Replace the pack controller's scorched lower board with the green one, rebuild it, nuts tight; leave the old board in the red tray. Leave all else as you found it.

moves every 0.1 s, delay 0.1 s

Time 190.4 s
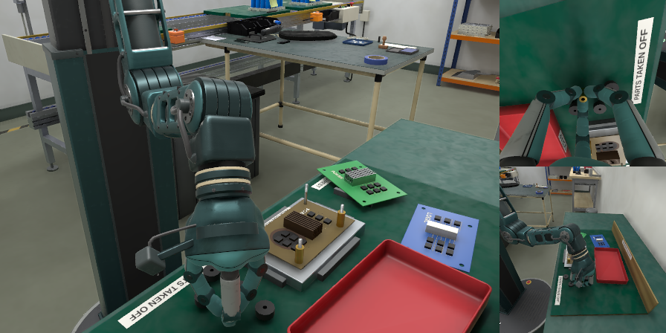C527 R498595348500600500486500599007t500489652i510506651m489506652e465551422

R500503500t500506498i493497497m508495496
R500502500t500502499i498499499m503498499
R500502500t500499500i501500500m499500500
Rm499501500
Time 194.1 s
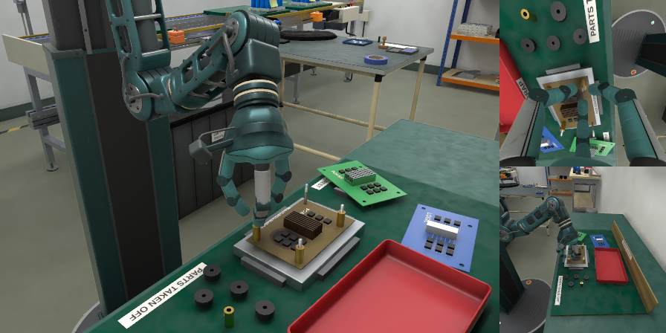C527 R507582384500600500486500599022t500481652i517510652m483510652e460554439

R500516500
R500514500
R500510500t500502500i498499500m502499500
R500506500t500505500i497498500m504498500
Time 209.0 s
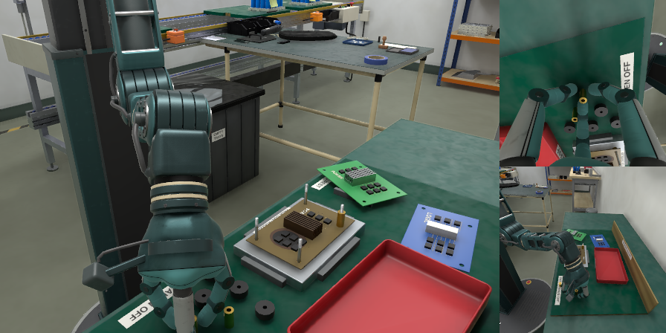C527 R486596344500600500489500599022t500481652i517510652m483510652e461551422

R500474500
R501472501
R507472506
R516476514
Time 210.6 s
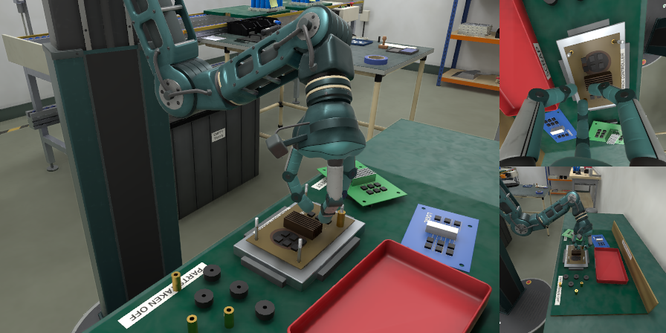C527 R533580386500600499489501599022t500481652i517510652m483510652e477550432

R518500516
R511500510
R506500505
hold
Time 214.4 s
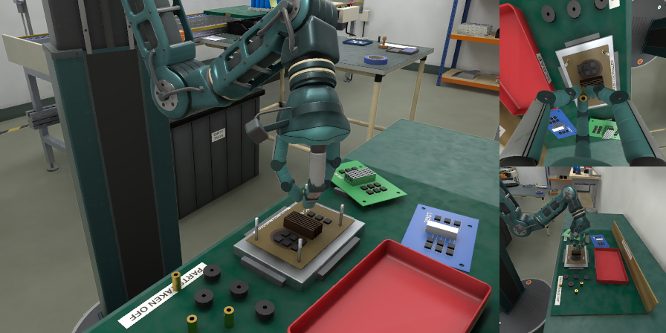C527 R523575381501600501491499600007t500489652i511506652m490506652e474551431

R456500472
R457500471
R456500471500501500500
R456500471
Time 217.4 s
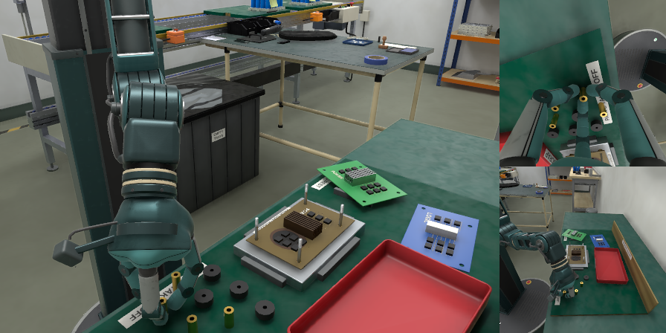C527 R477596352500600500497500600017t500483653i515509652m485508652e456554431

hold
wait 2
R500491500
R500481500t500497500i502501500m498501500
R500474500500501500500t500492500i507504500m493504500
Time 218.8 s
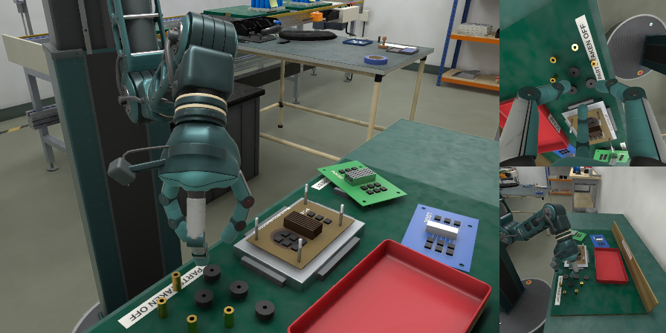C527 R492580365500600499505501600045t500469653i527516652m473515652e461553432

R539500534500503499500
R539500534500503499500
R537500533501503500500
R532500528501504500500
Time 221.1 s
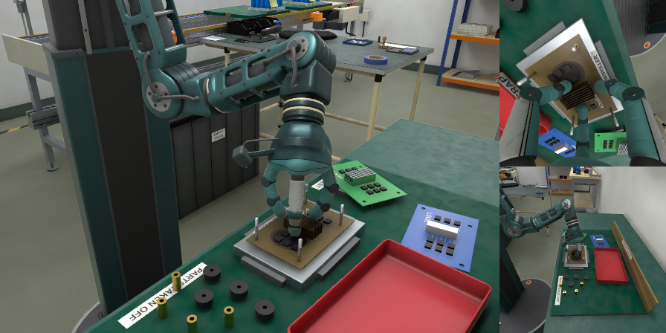C527 R523590392500600500518500598040t500472653i525515653m475514652e470553438

R500500500t500502500i489494500m505497500
Rt500505497i496498497m506497497
Rt500511494i489494493m513492493
Rt500517492i483490489m520488489
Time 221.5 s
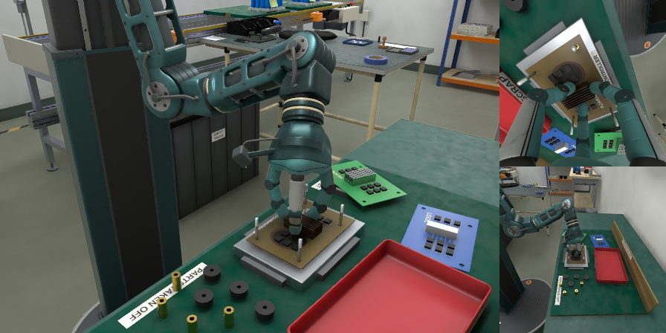C527 R523590392500600500518500598029t500477654i519511654m479512654e470553438

Rt500515493i484491491m518490490
hold
hold
R500494500i484491491m518489490
R500487500t500515493m519489490
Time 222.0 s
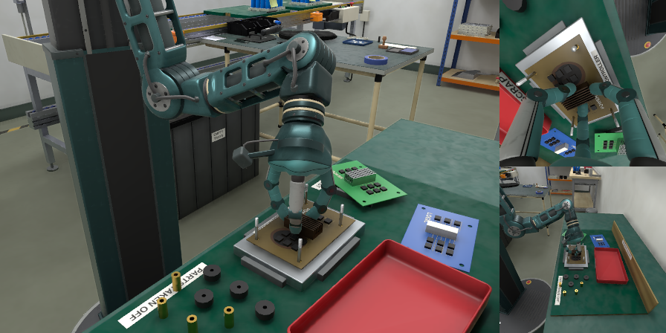C527 R523590392500600500518500598027t500479652i518511652m480512653e470553438

R501484500m519488490
R500483500t500516493i483490491m519488489
R500483500m520488489
R500484500
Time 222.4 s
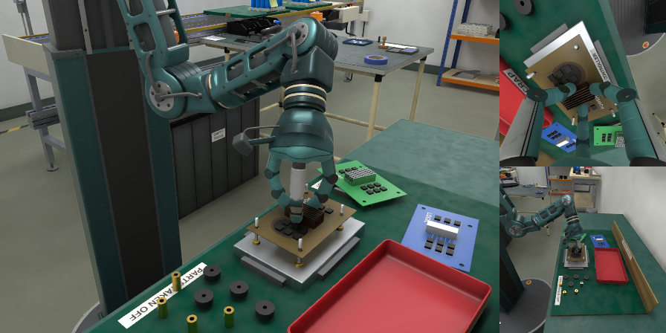C527 R523584392500600500518500598027t500479652i518510652m480512653e472552437

R500486500
R500488500
R500492500
hold
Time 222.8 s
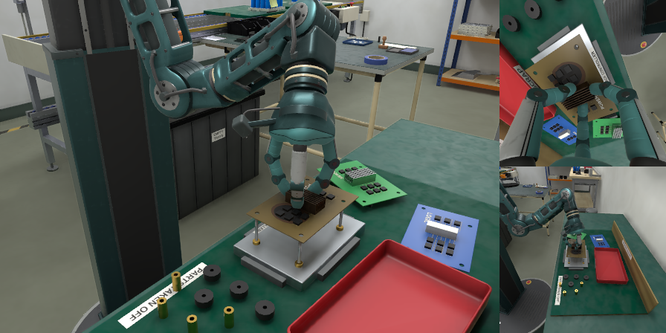C527 R523578392500600500518500598027t500479652i518510652m480512653e474551436

Rm519487489
Rm519487489
R501500498m519487489
R505500492m519487489
R510499483500501500500m519487489
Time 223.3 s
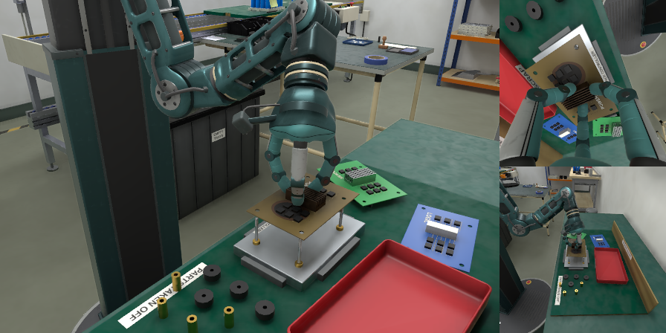C527 R523578392500600500518500598027t500479652i518510652m480512652e475551435

R518499471500502500500m519487489
R525500462m519487489
R527500457500501500500m519487489
R528499455m519486489
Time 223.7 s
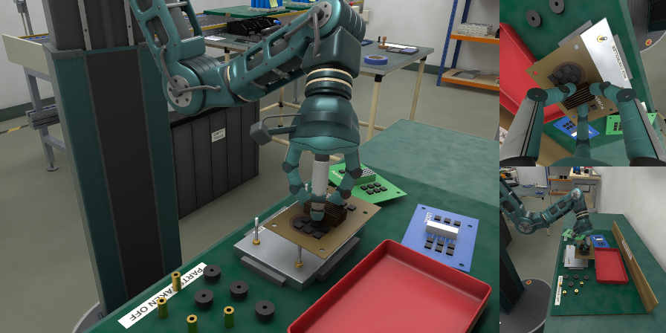C527 R529578383500600500519500598027t500479652i518510652m480512652e483547428

R528498455499502499500m519486489
R527500457m519486489
R524505463499501499500m519486489
R520512470499501500500m519486489
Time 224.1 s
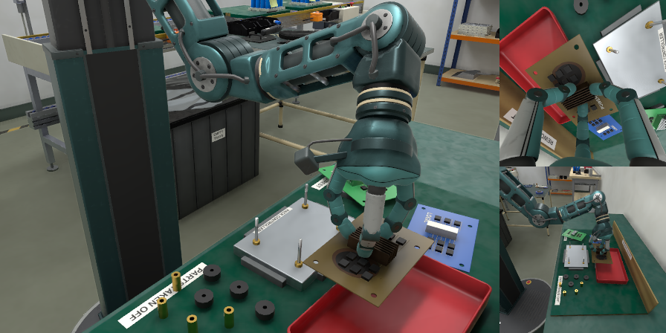C527 R543578361500600501521499598027t500479652i518510652m480512653e495536415

R512523481499502500500m519486489
R506531492m519486489
R502529499499501499500m519486489
R500522501499501499500m519486489
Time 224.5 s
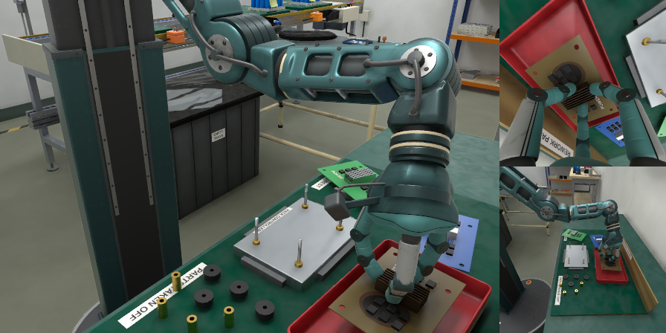C527 R548587351499600501523499597027t500479652i518510652m480512653e501528409

R499515501m519486489
R500509500t500512495i487493494m515489492
R500504500t500504498i496497498m505496498
R500502500t500499500i501500500m499500500
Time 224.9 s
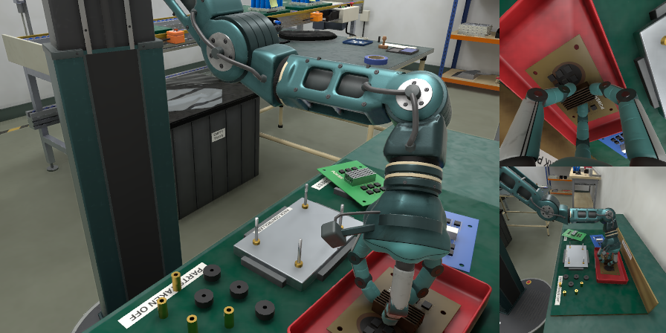C527 R548595351500600500524500597027t500479652i518510652m480512653e501528409

Rt500499500
Rt500499500i501501500m499501500
Rt500501500i500500499m501500500
Rt500497500i502501500m498501500
Rt500494499i505503500m495503499
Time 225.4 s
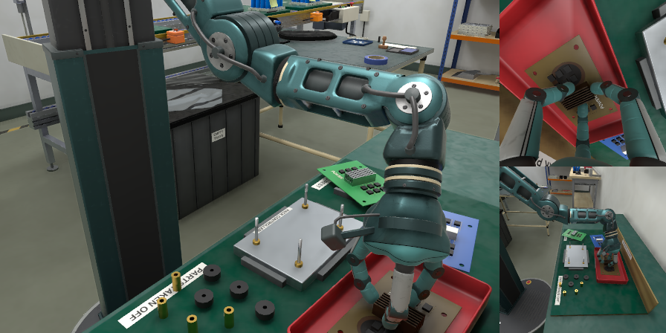C527 R549595351500600500524500597032t500476653i520512652m478513653e501528409

Rt500493499
Rt500496500m498501500
Rt500499500
hold
Rt500501500
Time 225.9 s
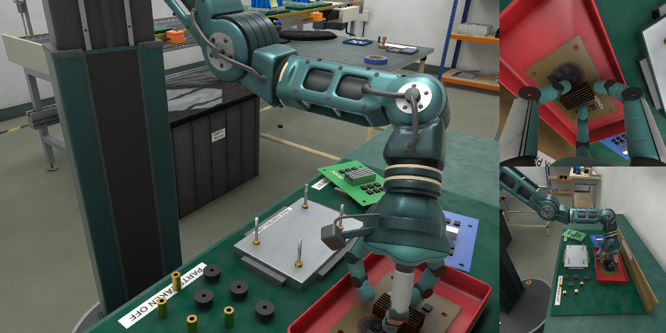C527 R548595351500600500524500597042t500470652i525514652m474515653e501528409

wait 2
R500490500500499500500t500498500i502501500m499501499
R500480501500497500500m499501500
R500474502500492500500
R500471504500487500500
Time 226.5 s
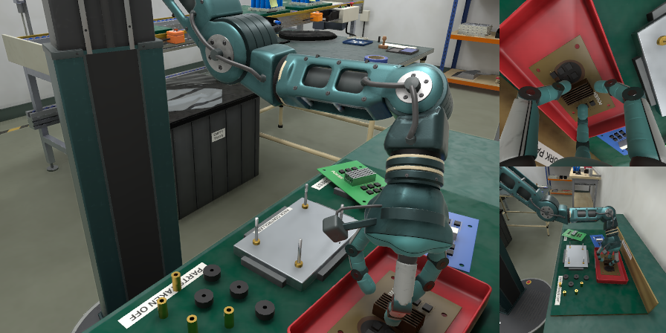C527 R549591352500600500522500598044t500469652i526515652m474515652e500529409

R501476516501485500500
R502484531501485500500
R504492543500485500500
R505498550500485500500
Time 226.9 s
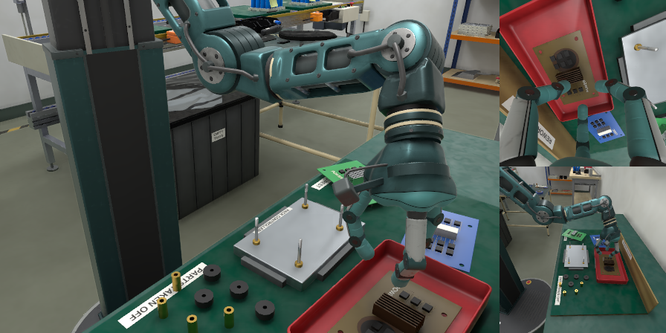C527 R549581359500600500501500600046t500469652i527515652m473515653e496535414

R504500553500485500500
R504500553500485500500
R505500553501485500500
R505500553501485501500
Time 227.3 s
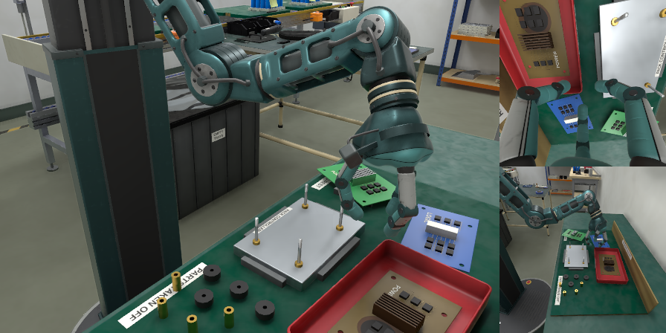C527 R551580382501600499478501598046t500469652i527515652m473515653e491543427

R505500553501485501500
R504501553501485500500
R504501553501485500500
R505500553500485500500
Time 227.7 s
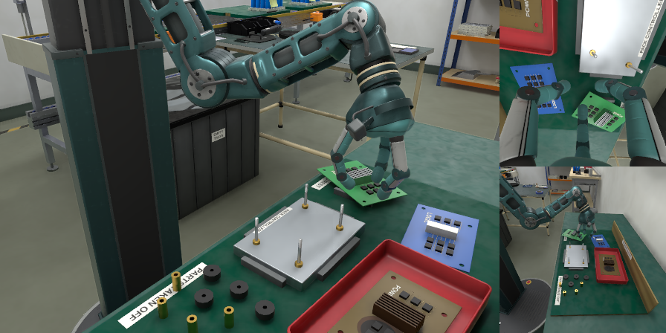C527 R553580405500600500456500590046t500469652i527515652m473515653e487547437

R505500550500485500500
R504502546501485500500
R503509537501485500500
R502517526501485500500
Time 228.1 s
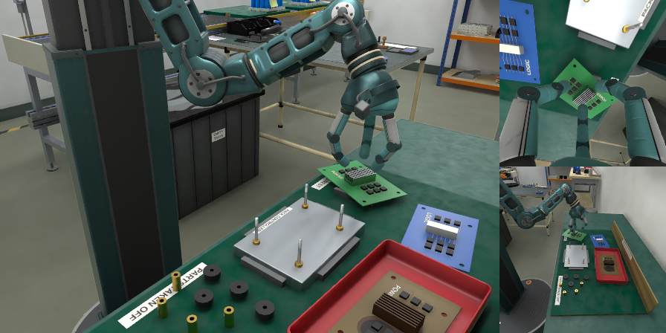C527 R556581427500600499436500577046t500469652i527515652m473515653e484549445

R501518513501485500500
R501514504501486500500
R500508500500492499500
R500503500
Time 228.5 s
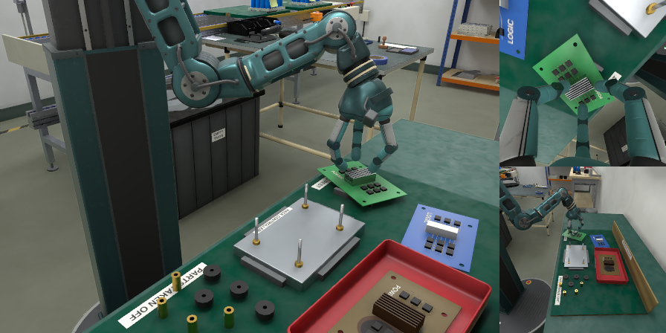C527 R556587435500600500422500563046t500469652i527515652m473515653e480550447

R500501500500500500500
hold
hold
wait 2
R500505499
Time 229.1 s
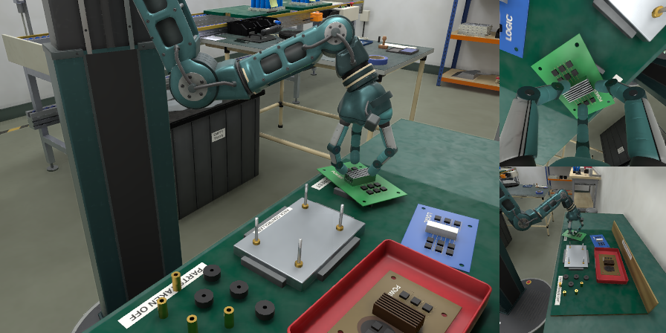C527 R556588435500600500419500559046t500469652i527515652m473515653e479551447

R499510499
R499511499
R500509500t500502500i498499500m503498500
R500506500t500508500i493496500m508496500
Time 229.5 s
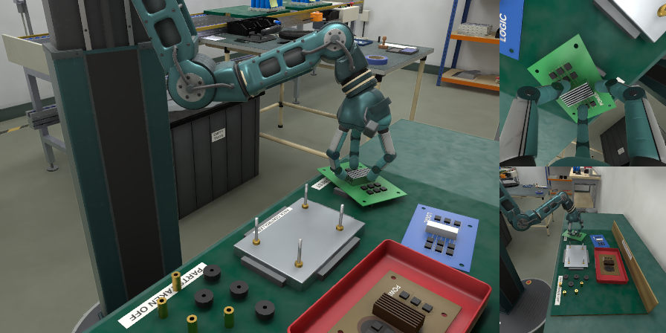C527 R556591434500600500420500559046t500469652i527515652m473515653e478551446

R500503500t500512500i490494500m511494500
Rt500512500i490494500m511494500
Rt500506500i490494500m506497500
Rt500504498i496498498m506496497
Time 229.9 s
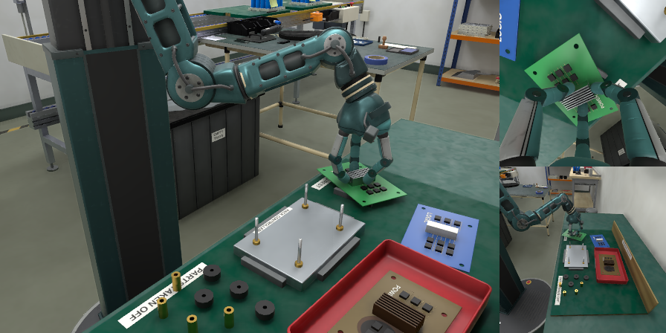C527 R556593434500600500420500559030t500477653i520512653m480512654e478551447

Rt500509495i489494493m514492492
Rt500515492i483490489m521488487
Ri484491491m518489490
Rt500514494
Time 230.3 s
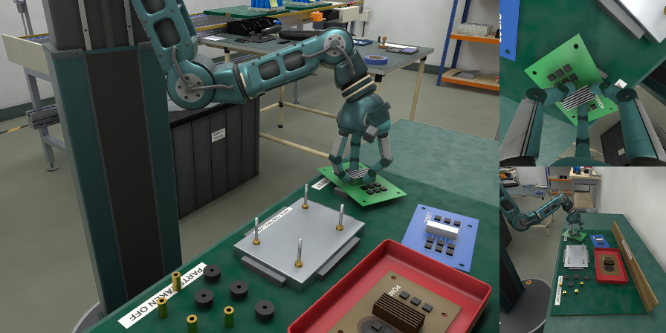C527 R556593434500600500420500559028t500477653i519511652m481511653e478551446

Rm518489490
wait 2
R500491500500501500500t500515493i484490491m519488489
R500482500500503500500m519488489
R500475500500509500500i483490491m520488489
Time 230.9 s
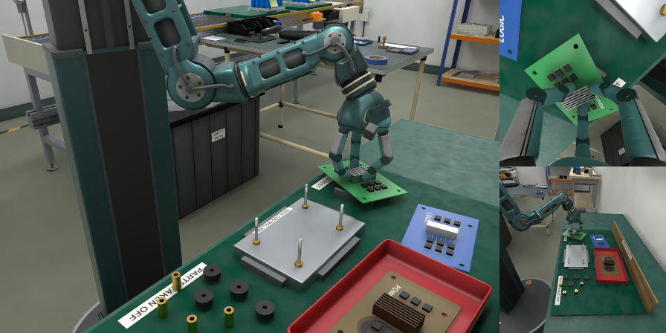C527 R556591434500600500420500560027t500478652i518511652m481511653e478551446

R499472499500515500500
R497470496500517500500
R492473490500518500500
R485484479500518500500
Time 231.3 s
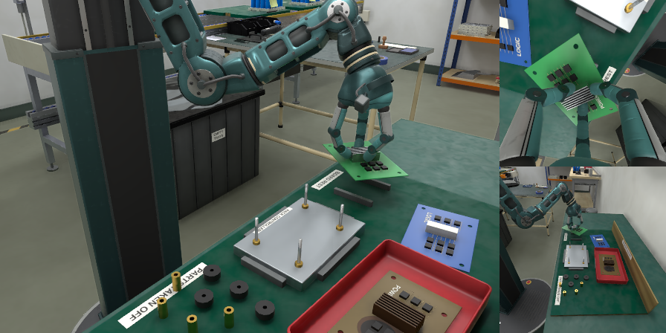C527 R555579433501600500435500576027t500478652i518511652m481511653e483549447

R477495470500518501500
R471500464500518501500m520487488
R470501461500518500500m520487488
R470501461500518500500m520487488
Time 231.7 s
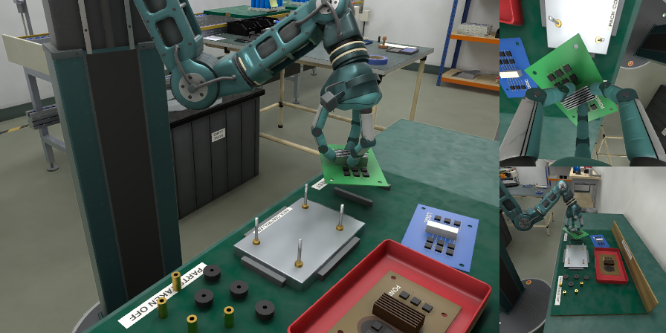C527 R546576422500600500456500590027t500478652i518511652m481511653e481550444

R470501462500517500500m520487489
R471501462500517501500m520487489
R473500464500518501500m520487488
R477500470499518500500m520487488
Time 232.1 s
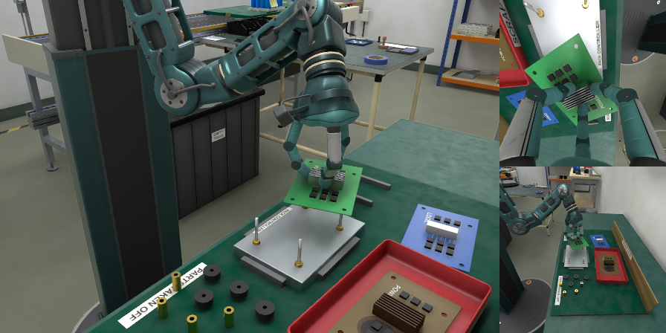C527 R531577403500600501485499599027t500478652i518511652m481511653e475552439

R481501476499517500500m519487488
R486500483499517501500m519487488
R491500488499517501500m519487489
R496500494500511500500m519487489
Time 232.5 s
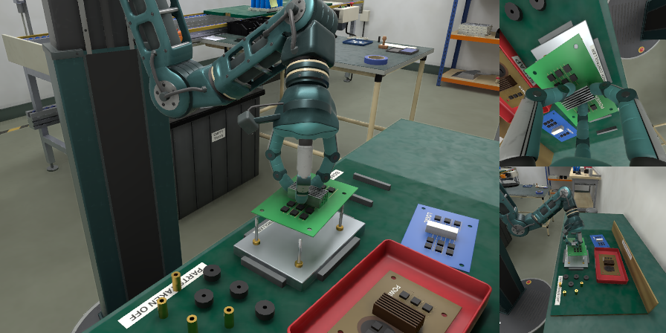C527 R524577394500600500509500600027t500478652i518511652m481511653e474552436

Rm519486489
Rm519486489
Rm519486489
Rm519486489
Rm519486489
Rm519486489
Rm519486489
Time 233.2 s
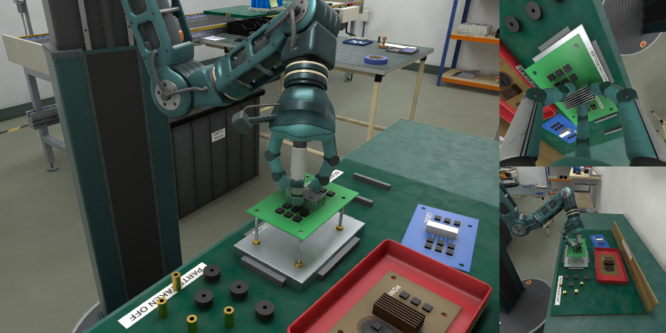C527 R523577392500600500518500598027t500478652i518511652m481511653e474551435

Rt500516493m519486489
Ri484490491m519486489
Ri484490491m519486489
R500502500i484490491m519486489
R499505500i484490491m519486489
R499506500i484490491m519486489
R500505500i484490491m519486489
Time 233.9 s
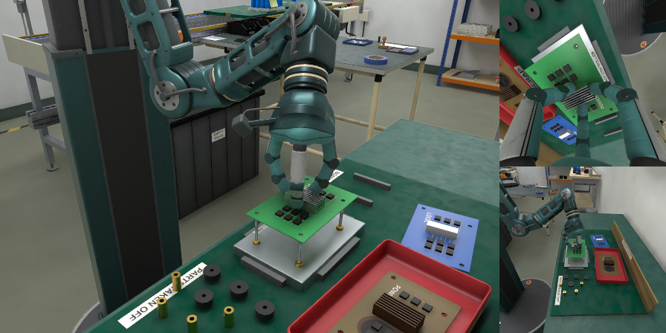C527 R523579392500600500518500598027t500478652i518511652m481511653e474551436

R500504500i484490491m519485489
R500504500i484490491m519485489
R500504500i484490491m519485489
R500503501i484490491m519485488
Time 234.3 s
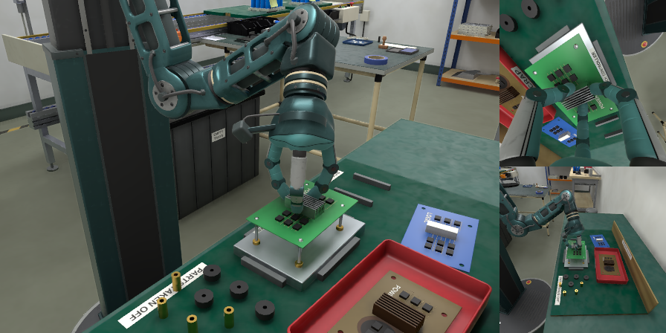C527 R523581392500600500518500598027t500478652i518511652m481511653e473552436

R500502501i484490491m519485488
Ri484490491m519485488
Ri484490491m519485488
Ri484490491m519485488
Ri484490491m519485488
Ri484490491m518485488
Ri484490491m518485488
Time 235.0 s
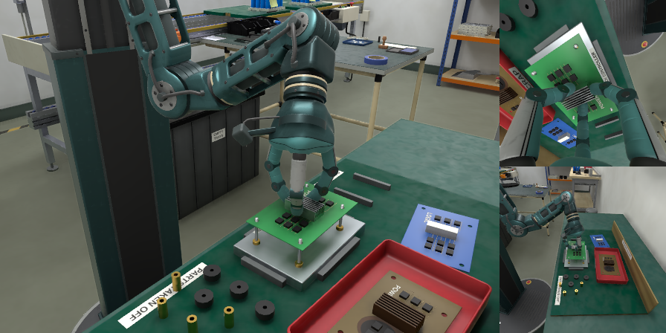C527 R523582392500600500518500598027t500478652i518511652m481511653e473552436

Rm518485489
Ri484490491m518485489
Rm518485489
R500500500m518485489
R500505500m518484489
R500510500m518484489
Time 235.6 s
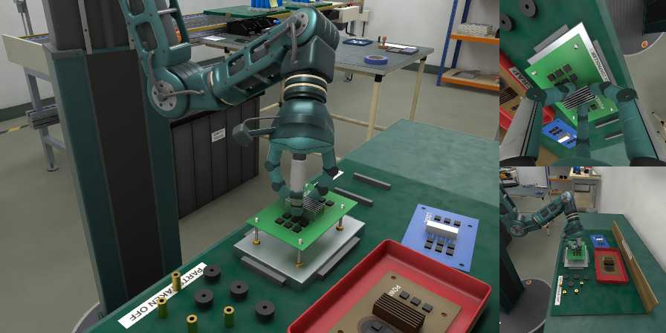C527 R523582392500600500518500598027t500478652i518511652m481511653e473552436

R500512500m518484489
R499512500m518484489
R500512500i484490492m518484489
R500511500t500512495i488492494m514488492
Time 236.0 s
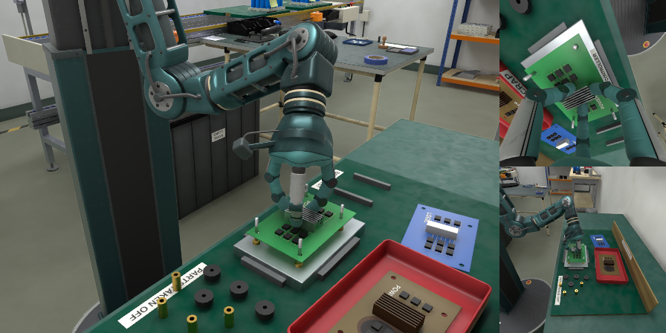C527 R523588392500600500518500598027t500478652i518511652m481511653e471552437

R500507500t500504498i496497498m505496498
Rt500499500i501500500m499500500
Rt500499500
R500500500
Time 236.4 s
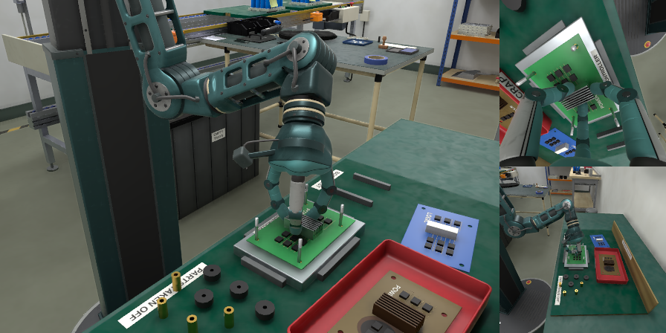C527 R523590392500600500518500598029t500476652i519511652m480512653e470553438

Ri500500499m500500499
Rt500496500i503502500m497502500
Rt500494500i506503500m495503499
Rt500493500
Rt500494500
Rm499500500
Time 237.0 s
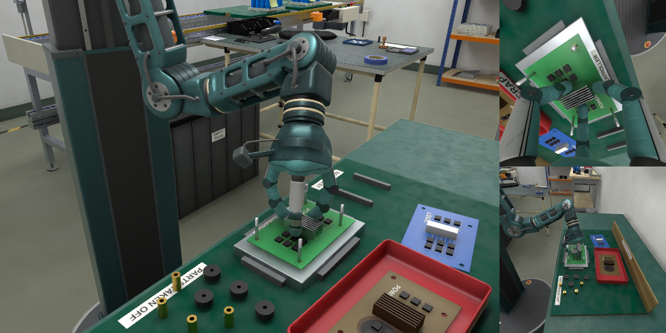C527 R523590392500600500518500598041t500471652i524514652m475514652e470553438

Rt500501500
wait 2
Rt500501500
R500499500
R500491500
R500483500t500503500i498499500m502499500
